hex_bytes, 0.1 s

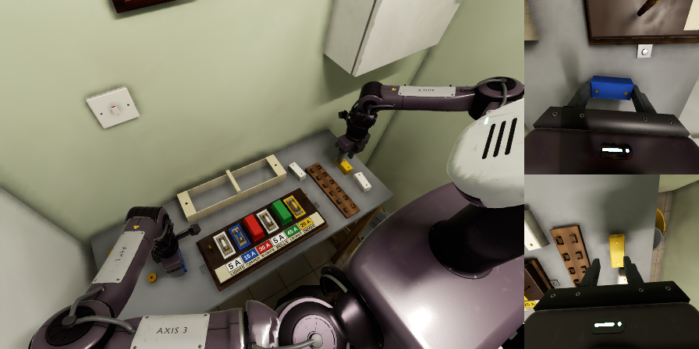R 330 811 643, -1 100 -1, 88 2 48, 43. L -249 859 264, 0 100 0, 42 0 -91, 71. Base. Camera 1734, 1 82 57, 100 -2 0

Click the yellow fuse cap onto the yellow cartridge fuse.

80982D8398008008009C9800800800800800800715800800800
